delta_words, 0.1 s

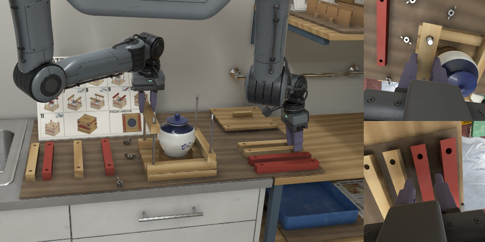R 397 606 1311, 17 98 4, 22 0 -97, 36. L -91 492 1299, -4 98 17, 97 0 23, 25. Base. Camera 680, 2 38 92, 100 -4 0

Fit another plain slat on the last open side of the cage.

R down 15 away 1 tipaway 0 L down 45 tipright 1 close 25 B500500500
